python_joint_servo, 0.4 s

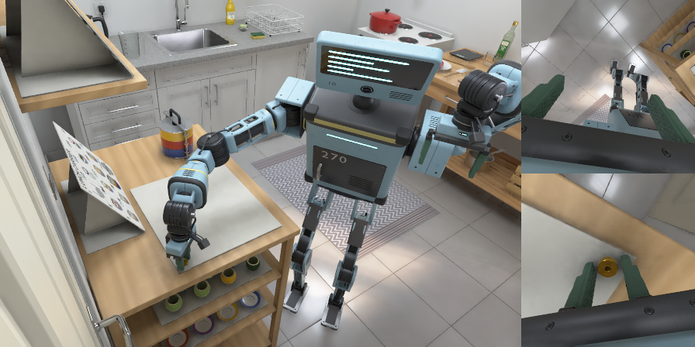R joints 97 36 -73 55 -105 89 -81, 632 -361 22, 0 0 -100, 99 15 0, 34. L joints 18 140 40 105 147 -97 40, 341 266 435, 0 0 -100, 0 -100 0, 110. Torso joints 440. Base. Camera 1235 118 970, -73 -29 -62, -41 91 6
right.servo_j([1.692, 0.628, -1.276, 0.959, -1.826, 1.548, -1.418])
right.gripper.move(0.034)
left.servo_j([0.311, 2.451, 0.692, 1.839, 2.562, -1.689, 0.707])
left.gripper.move(0.110)
torso.move(0.440)
base.move(0.000, 0.000, 0.000)

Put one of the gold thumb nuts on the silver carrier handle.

right.servo_j([1.694, 0.629, -1.276, 0.960, -1.826, 1.550, -1.417])
right.gripper.move(0.000)
